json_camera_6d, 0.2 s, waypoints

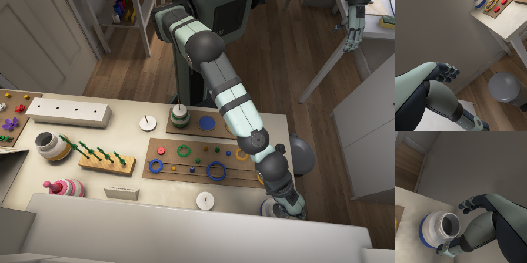R 242 203 584, -2 46 89, 78 56 -27, 73, tips 12 -3 104, 20 82 105, 5 82 105, -8 34 55. L 552 -353 787, -1 47 88, -8 -88 47, 81, tips 12 15 101, 17 -94 101, 4 -95 103, -10 -95 100. Base. Camera 1478, 2 -47 -88
{"right": {"position": [0.242, 0.203, 0.584], "rotation": [0.621, -0.687, 0.376, 0.783, 0.559, -0.273], "gripper": 0.073, "thumb": [0.012, -0.003, 0.104], "index": [0.020, 0.082, 0.105], "middle": [0.005, 0.082, 0.105], "ring": [-0.008, 0.034, 0.055]}, "left": {"position": [0.552, -0.353, 0.787], "rotation": [-0.997, 0.064, -0.051, -0.080, -0.879, 0.471], "gripper": 0.081, "thumb": [0.012, 0.015, 0.101], "index": [0.017, -0.094, 0.101], "middle": [0.004, -0.095, 0.103], "ring": [-0.010, -0.095, 0.100]}, "base": [0.000, 0.000, 0.000]}

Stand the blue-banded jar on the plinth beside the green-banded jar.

{"right": {"position": [0.249, 0.217, 0.573], "rotation": [0.622, -0.682, 0.385, 0.783, 0.556, -0.279], "gripper": 0.073, "thumb": [0.012, -0.003, 0.104], "index": [0.020, 0.082, 0.105], "middle": [0.005, 0.082, 0.105], "ring": [-0.008, 0.034, 0.055]}, "left": {"position": [0.552, -0.353, 0.788], "rotation": [-0.997, 0.064, -0.051, -0.080, -0.878, 0.471], "gripper": 0.081, "thumb": [0.012, 0.016, 0.101], "index": [0.017, -0.093, 0.101], "middle": [0.004, -0.095, 0.103], "ring": [-0.010, -0.095, 0.100]}, "base": [0.000, 0.000, 0.000]}
